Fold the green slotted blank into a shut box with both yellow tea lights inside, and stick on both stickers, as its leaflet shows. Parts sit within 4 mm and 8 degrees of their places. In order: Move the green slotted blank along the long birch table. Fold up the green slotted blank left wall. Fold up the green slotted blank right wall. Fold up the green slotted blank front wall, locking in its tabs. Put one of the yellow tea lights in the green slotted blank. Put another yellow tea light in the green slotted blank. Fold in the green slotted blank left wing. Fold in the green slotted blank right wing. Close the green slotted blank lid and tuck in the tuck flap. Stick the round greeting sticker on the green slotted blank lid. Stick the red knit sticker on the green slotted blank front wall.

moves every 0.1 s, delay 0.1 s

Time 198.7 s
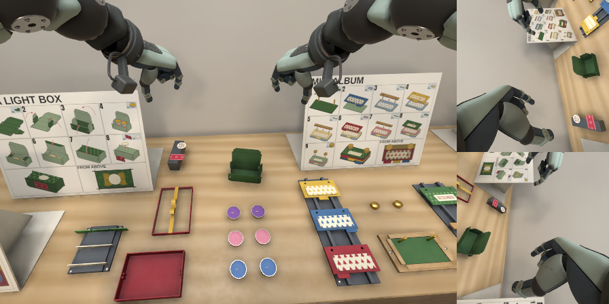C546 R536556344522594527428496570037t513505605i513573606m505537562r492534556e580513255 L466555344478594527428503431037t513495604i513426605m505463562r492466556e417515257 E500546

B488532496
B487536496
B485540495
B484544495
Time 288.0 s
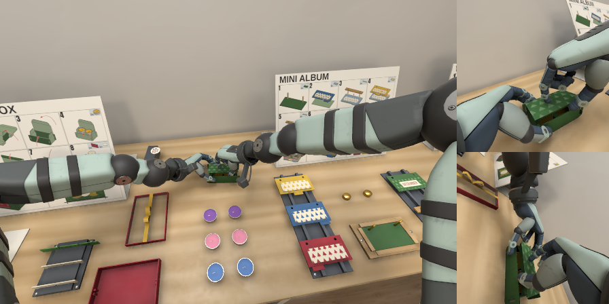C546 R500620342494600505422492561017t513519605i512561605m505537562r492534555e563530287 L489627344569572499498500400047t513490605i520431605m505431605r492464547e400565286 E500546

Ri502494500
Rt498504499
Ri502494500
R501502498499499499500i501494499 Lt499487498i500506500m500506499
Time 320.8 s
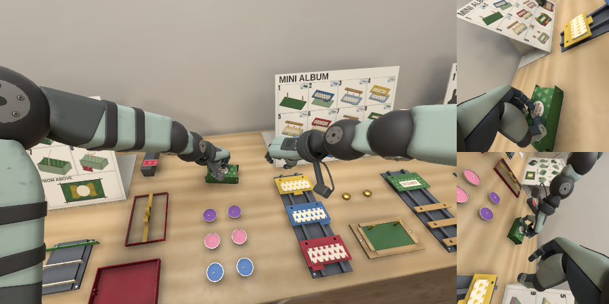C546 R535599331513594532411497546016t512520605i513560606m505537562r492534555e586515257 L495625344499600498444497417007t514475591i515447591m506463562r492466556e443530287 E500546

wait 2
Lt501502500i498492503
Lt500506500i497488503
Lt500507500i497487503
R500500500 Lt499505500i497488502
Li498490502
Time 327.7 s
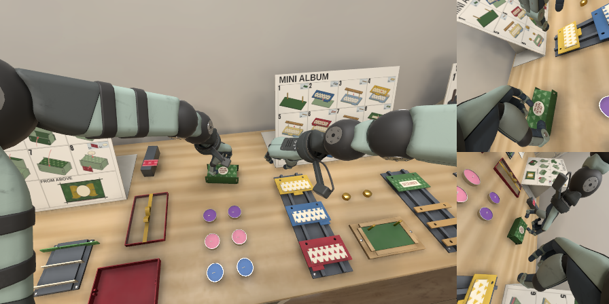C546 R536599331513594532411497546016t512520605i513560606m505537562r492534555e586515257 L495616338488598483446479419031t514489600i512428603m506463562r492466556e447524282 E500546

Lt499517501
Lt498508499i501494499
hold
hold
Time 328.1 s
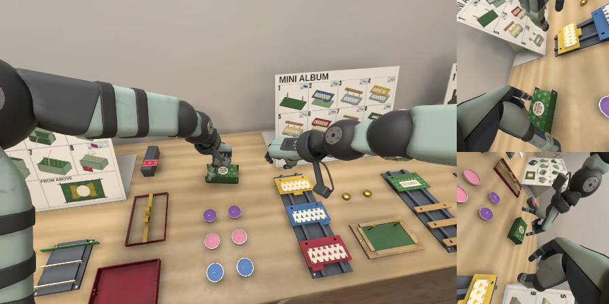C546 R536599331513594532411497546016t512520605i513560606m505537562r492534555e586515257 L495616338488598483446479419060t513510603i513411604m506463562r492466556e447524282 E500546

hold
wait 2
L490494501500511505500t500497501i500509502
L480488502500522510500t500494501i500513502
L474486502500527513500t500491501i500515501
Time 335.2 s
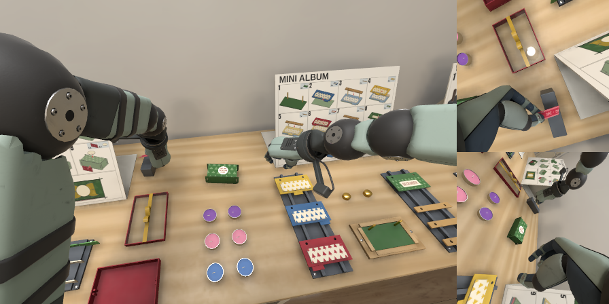C546 R536599331513594532411497546016t512520605i513560606m505537562r492534555e586515257 L442613349450558565465418546000t513467605i514458605m506463558r492465551e463520276 E500546

R495505504502502509500 L516492493510468490500e493495496
R496507505503503511500 L520491492512461487500e492494495
R496508505503503512500 L519492492512461486500
R495507505503502511500 L519492492512462486500
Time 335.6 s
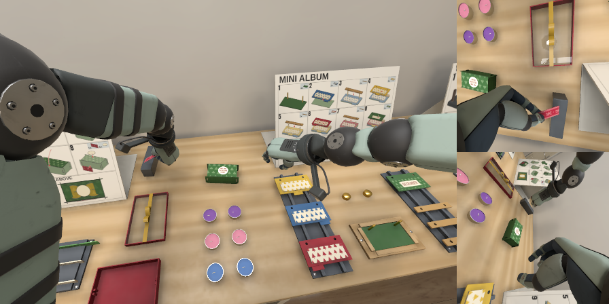C546 R533602333501594535414483548016t512520605i513560606m505537562r492534555e592520261 L448610346432559544438422508000t513467605i514458605m506463558r492465551e460518274 E500546

R494507505503502511500 L518492492512462486500
R494507505503502511500 L517493492512463485500
R494508505503503511500 L517494492512464484500
R494507505503503511500 L517495492512465483500t501495499
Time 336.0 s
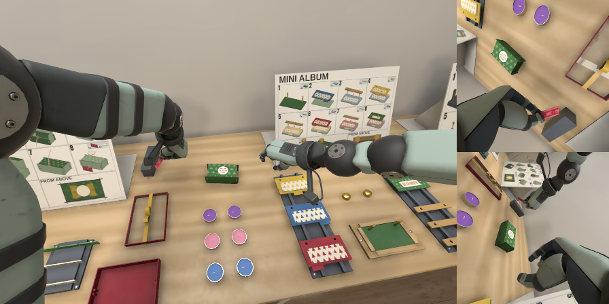C546 R531605336487591539420467550016t512520605i513560606m505537562r492534555e597527265 L456607342429569517432439459000t513467605i514458605m506463558r492465551e458516271 E500546

R493507505503502511500 L516495491512466482500
R494507505503502511500 L515496491512467481500
R494507505503502512500 L515497491512468481500
R494507505503502512500 L515497490512469480500
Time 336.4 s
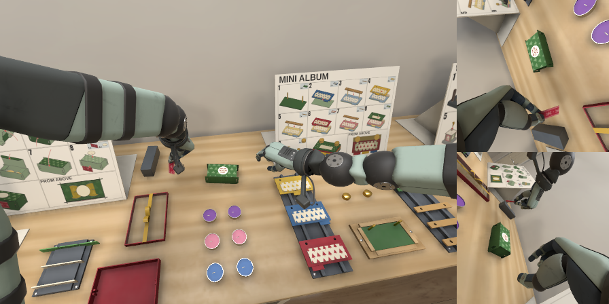C546 R528609339474586543428453551016t512520605i513560606m505537562r492534555e602536271 L463606339446584499448466421000t513467605i514458605m506463558r492465551e454513268 E500546

R494508506503503511500 L515498490512470478500
R494507505503503510500 L513499491512473478500
R495506504502502509500 L510500491510477480500
R497504502502501506500 L507500493506485486500
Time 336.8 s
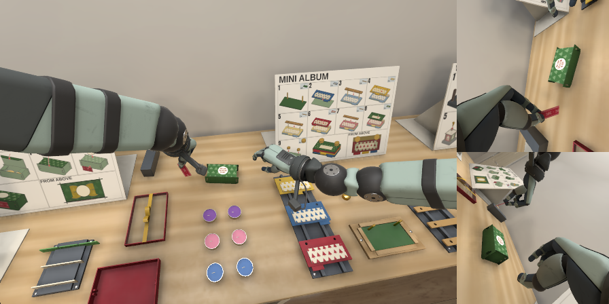C546 R526612341463580547438441552016t512520605i513560606m505537562r492534555e605546275 L470606335474597499477492403000t513467605i514458605m506463558r492465551e449512265 E500546

R498502501501501503500 L504499496504492492500
L501499498502496497500
R499499499500500501500
hold
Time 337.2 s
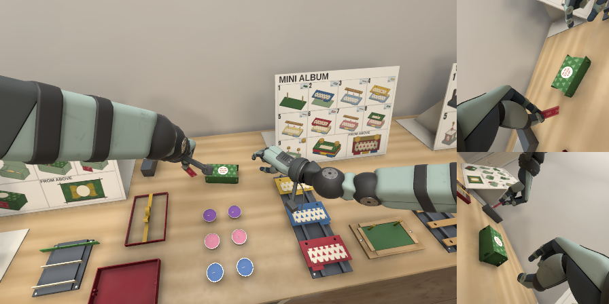C546 R525612342461579548440439552016t512520605i513560606m505537562r492534555e605548277 L472606334481598500485497401000t513467605i514458605m506463558r492465551e449511265 E500546

hold
L507504496503491488500
L514508493506483476500
L517511491507479470500
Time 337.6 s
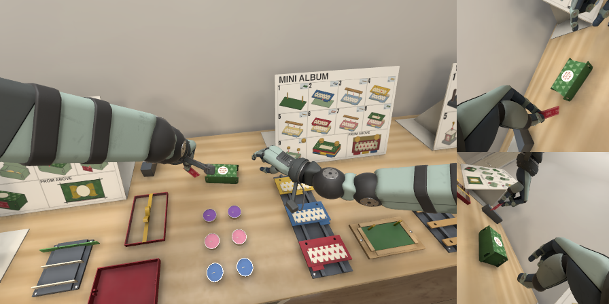C546 R525612342461578548440438552016t512520605i513560606m505537562r492534555e605548276 L475608333497600503497503400000t513467605i514458605m506463558r492465551e446512265 E500546

L517511491507478470500
L519512490507478470500
L519512490507478470500
L520513490507479470500
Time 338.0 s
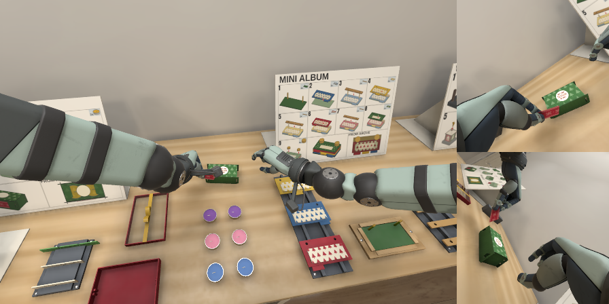C546 R525612342461578548440439552016t512520605i513560606m505537562r492534555e606548276 L484613330535592518530507405000t513467605i514458605m506463558r492465551e446515270 E500546

L519515491507480471500t502495498i500503499
L514516494505485479500
L508517499503490487500
L503517502
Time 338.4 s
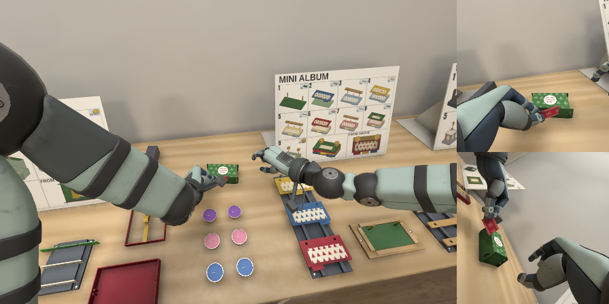C546 R525612342461578548440439552016t512520605i513560606m505537562r492534555e605548276 L491619329555576535552501414000t513467605i514458605m506463558r492465551e459520277 E500546

L500516503
L499515504
L499514503
L500509501
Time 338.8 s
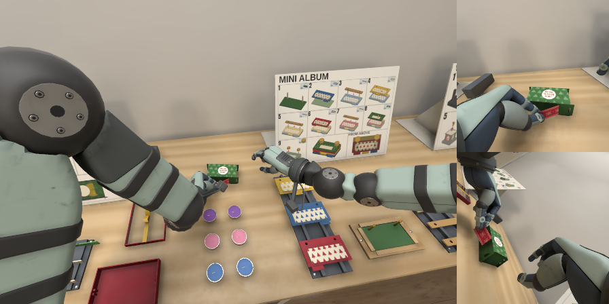C546 R525612342461578548440439552016t512520605i513560606m505537562r492534555e606548276 L492626330556575536553501415000t513467605i514458605m506463558r492465551e463526283 E500546

hold
hold
hold
Rt500499500i500501500m500500501
Rt500493501i501508501m500500510r500499504
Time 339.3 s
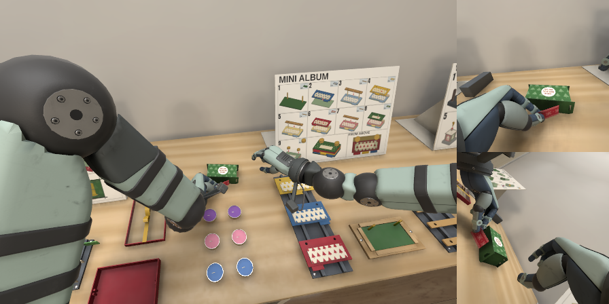C546 R525612342461578548440439552016t512520605i513560606m505537562r492534555e605548276 L492627330556575536553501415000t513467605i514458605m506463558r492465551e463527283 E500546

Rt500482501i501516501m499508527r499502522
Rt501475500i503524500m497532540r498524543 L499499499
Rt501476497i504520498m498551533r497548543
Ri504514497m499546517r499550526
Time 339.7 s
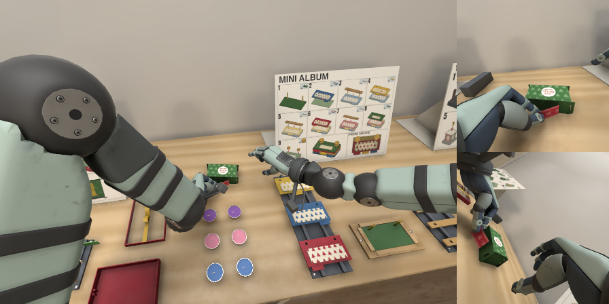C546 R525612342461578548440439552063t513497605i515583606m503562602r490551596e605548276 L491626330556575536553501415000t513467605i514458605m506463558r492465551e463527283 E500546

Rt500492498m500527503r500538506
Rm501510499r500515498
Rr500508499
hold
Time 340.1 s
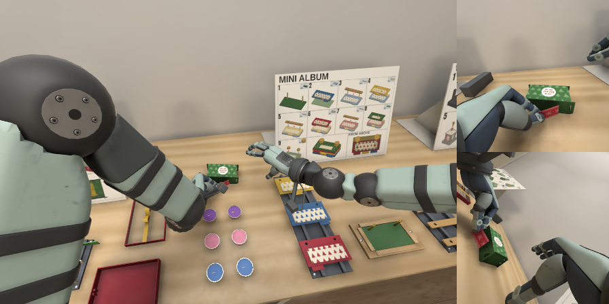C546 R525612342461578548440439552081t513489603i517585606m504589605r490588602e605548276 L491626330556575536553501415000t513467605i514458605m506463558r492465551e463527283 E500546

Rm500501500r500503500
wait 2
R493500501489508504500t500507501i500499500m500496500r500497500 L499500500
R486500504477516508500t500509501i500497500m500495500r500495500
R482499505471520509500t500509501i500498500m500495500 L499500500500500501500
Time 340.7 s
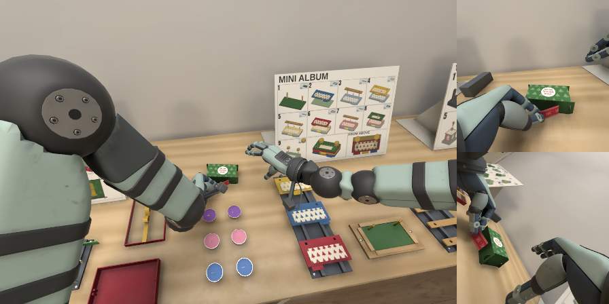C546 R523613342461583539450445567077t513495604i517582606m504587605r490587602e601544278 L491627331556575536553501415000t513467605i514458605m506463558r492465551e462527283 E500546

R483499504470521509500i500501499m500495500r500496500
R485499504471521510500i500503498m500495500r500496500e467476506 L500500500500500501500
R485500504471521510500m500495500r500496500
R483504505471520510500t500503500i500506498m500499500r500497500 L501501500500500501500
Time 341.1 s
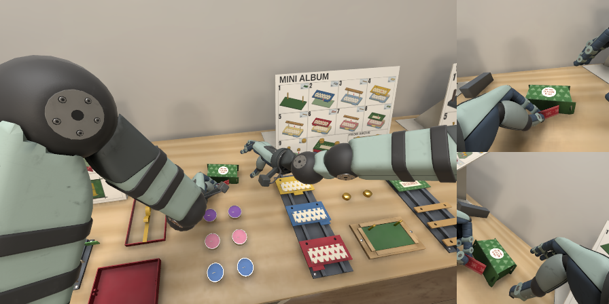C546 R516613344457589514480475595068t513499604i517579607m504581605r490582602e587533281 L492627331555576535553502415000t513467605i514458605m506463558r492465551e464527283 E500546

R481509504474518509500t500505501i500505499 L500500500500499501500
R482513502483512506500t500499500m500499500r500499500 L500500500500499501500
R484514500i501502499 L500500500500500501500
R489511499
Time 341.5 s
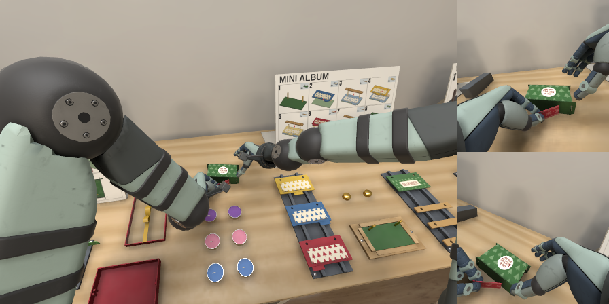C546 R509618345450587500499500600069t513500605i517583606m504580605r490580602e577533286 L492627331553577536553502415000t513467605i514458605m506463558r492465551e465527283 E500546

R493507499500501500500i500499499
Ri500497499
R499500499500500500500t500504500i499500500m500499500
Rt500499500i500498500m499500500
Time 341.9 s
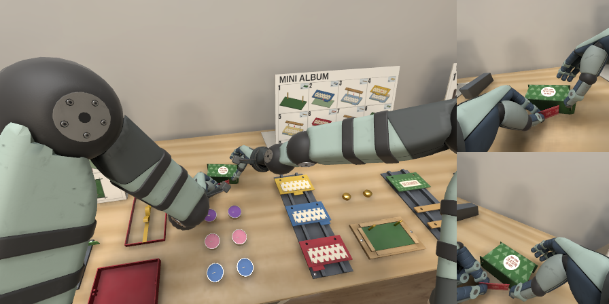C546 R507620345450587500499500600068t513500605i518581605m504579605r490580602e575534287 L492627331553577536553502415000t513467605i514458605m506463558r492465551e465527283 E500546

Rt500499500
R500500499500500501500t500498500m500501500
R498503499500499504500 L500499499
R497506499500498508500 L500499500
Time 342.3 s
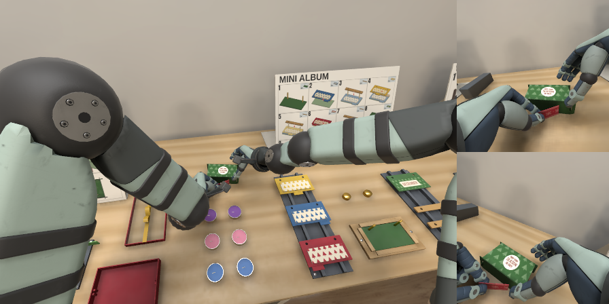C546 R507620345448585499499500600068t513499604i517579605m503580605r490580602e577535288 L492627331553577536553502415000t513467605i514458605m506463558r492465551e465527283 E500546

R497508499500498510500
R497508499500498510500 L500500501
R495508499500498507500
R493508498 L500500500
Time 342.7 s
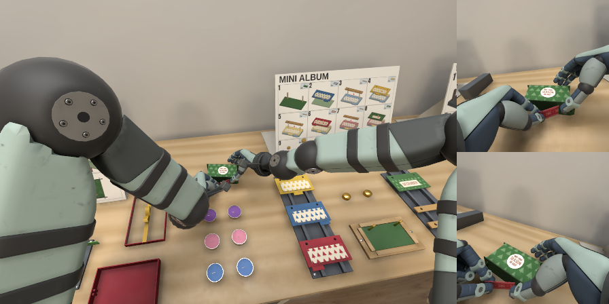C546 R505624345438578497496500600068t513499604i518579605m504580605r490580602e581542290 L492627332553577536553502415000t513467605i514458605m506463558r492465551e464527283 E500546

R491508498 L500499500
R491507498 L499499500
R495505499 L499499500
hold
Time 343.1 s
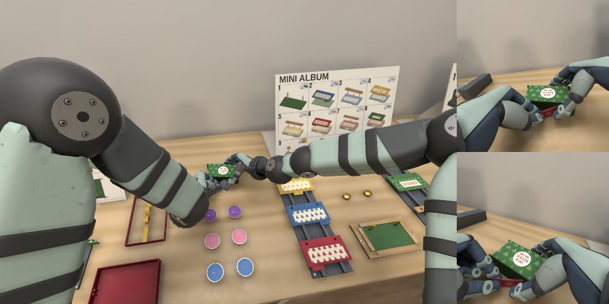C546 R502627344437578497495500600068t513499604i518579605m504580605r490580602e579544292 L492627333553577536553502415000t513467605i514458605m506463558r492465551e464527283 E500546

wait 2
Rt500502500i500499500m500498500r500499500
Rt500505500i500495500m500494500r500495500
Rt500508500i500492500m500491500r500492500
Rt500510500i500490500m500489500r500490500
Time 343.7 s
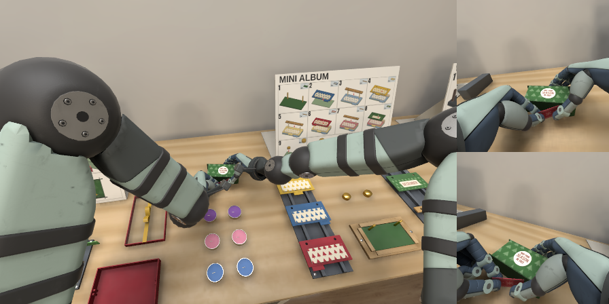C546 R502627344437578497495500600063t513502605i517577605m504577605r490578602e579544292 L492627333553577536553502415000t513467605i514458605m506463558r492465551e464527283 E500546

Rt500512500i500489500m500489500r500489500
Rt500506500i500488500m500489500r500489500
Rt500503500i500501500m500501500r500496500
Rt500509500i500500499m500502500r500499500
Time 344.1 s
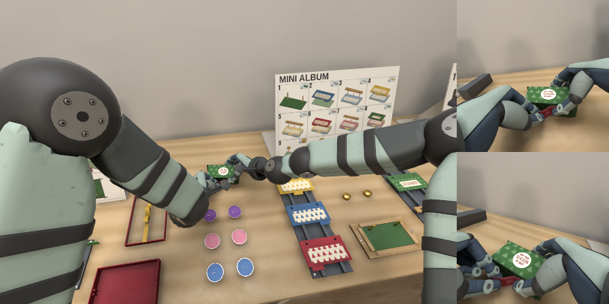C546 R502627344437578497495500600049t513505605i517567606m503567606r490566603e579544292 L492627333553577536553502415000t513467605i514458605m506463558r492465551e464527283 E500546

Rt500513499i500500499m500502499
hold
Rt500511499i500494500m500496499
Ri500493500r500499499
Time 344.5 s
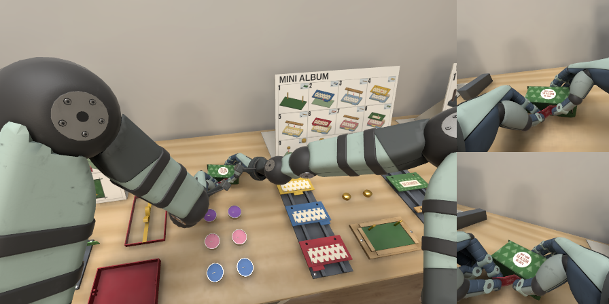C546 R502627344437578497495500600049t513508604i518570605m503570605r489569603e579544293 L492627333553577536553502415000t514467605i514457605m506463558r492465551e464527283 E500546

Rm500495500 Lt500496499i501504499
Rt499510499m500496500 Lt500497499i500503499
Ri500494500 L501500498t500499500i500501500
L501500497t501500500i500499500
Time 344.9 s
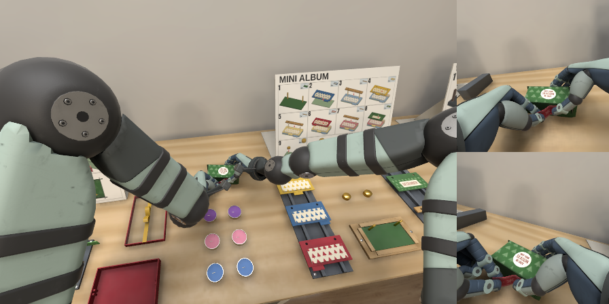C546 R502627344437578497495500600049t513508604i518569605m503569605r489569602e579544292 L492627333553577536553502415000t513467605i514458605m506463558r492465551e465527283 E500546

L501499497t500501500
Li500499500
Lt500502500i500499500
Lt500503500i499497500
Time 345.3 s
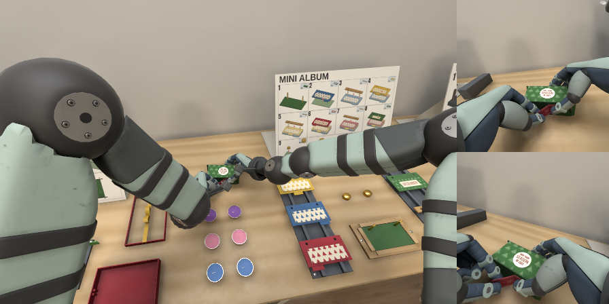C546 R502627344437578497495500600049t513508604i518569605m503569605r489569602e579544293 L492627332553577536553502415000t514468605i514456606m506463558r492465551e465527283 E500546

Lt500506500i499491500m500500501r500500501
Li498490499m500500503r500501503
Lt499503500i499490499m500500502r500501504
Lm500500502
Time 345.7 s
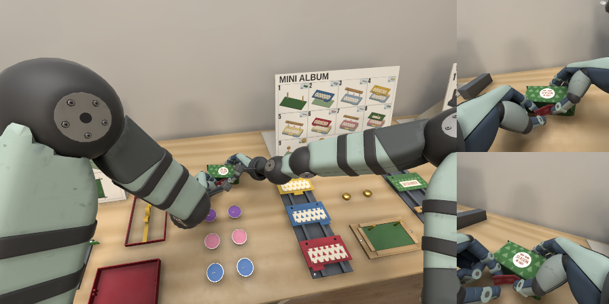C546 R502627344437578497495500600049t513508604i518569605m503569605r489568602e579544292 L493627332553577536553502415005t513473605i513449605m506463559r492466553e465527283 E500546

Lm500500502
Lr500500501
L499500499i499497501
L497500498m500500501
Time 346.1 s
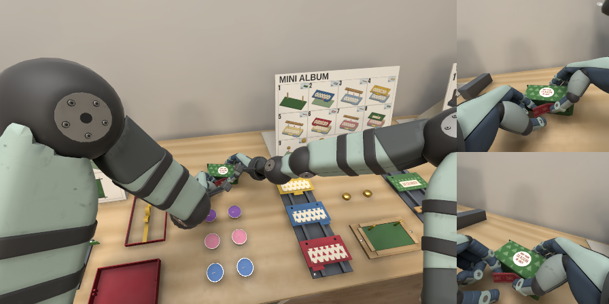C546 R502627345437578498496500600049t514508604i517570605m503569605r489568602e579544293 L493627332553577536553502415006t513474605i513446604m506463561r492466555e465527283 E500546

Rt496510499 L496499498i499498501
R500499499500500500500 L495499497
L495499497
L496500497i500501501
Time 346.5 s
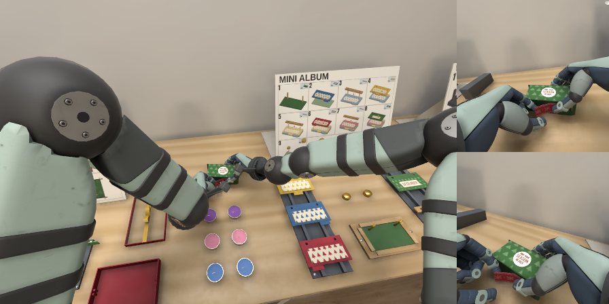C546 R502627344437578498496500600049t512508604i518570605m503569605r489569602e579544293 L491627331553577536553502415007t513474605i512445605m506463562r492466555e464527283 E500546

R499500499 L497500497
L497500497i500502500
Rt500510499 L495499496i500503500
L490498494500500501500i500502499
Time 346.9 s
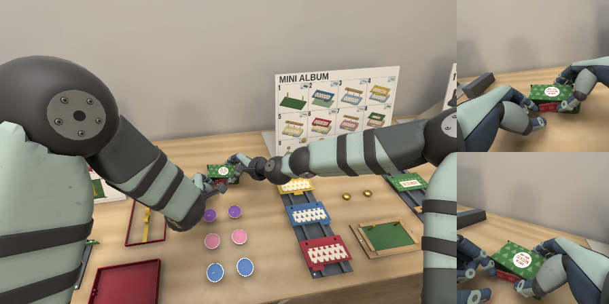C546 R502627344437578498496500600049t511508604i518569605m503569605r489569602e579544293 L490627331553577536553502415007t513474605i513446606m506463562r492466555e463527283 E500546

L484496493500500502500
L478489495500500506500
L475482497501500511500
Rt501511500 L475479498501500513500
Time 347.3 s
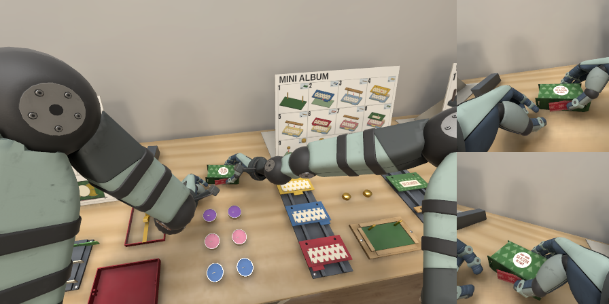C546 R502627344437578497496500600049t512508604i518569605m503569605r489569602e579544292 L482624329548580536553505415006t513474605i513448605m506463562r492466555e459522279 E500546

L479481498500500511500
L486488499500500507500
L492493500500500504500
L496497500
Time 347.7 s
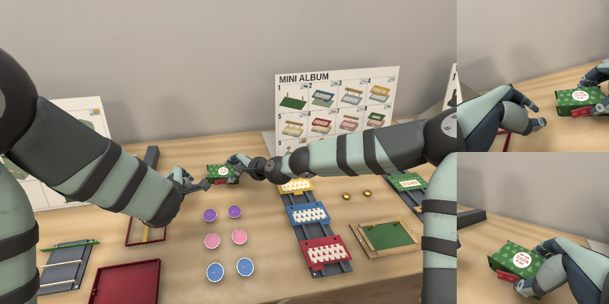C546 R502627345437578497496500600049t512508604i518569605m503569605r489569602e579544293 L475618328537586536552513415006t513474605i513448605m506463562r492466555e456517274 E500546

L499499499500500501500
hold
hold
hold
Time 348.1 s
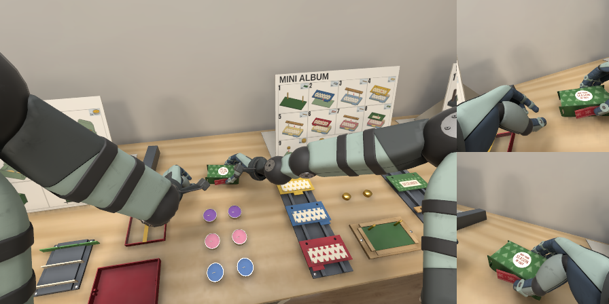C546 R502627344437578497496500600049t512508604i518569605m503569605r489569602e579544293 L474618328536586536551514415006t513474605i513448605m506463562r492466555e456517273 E500546

Rt501510499
Rt500505500i500498500m500498500r500499500
Rt499500500i500501500m500501500r500501500
Rt500499500
Ri500501500m500501500
Rt500499500i500501500m500501500r500502500
Rt500499500i500502500m500502500r500502500
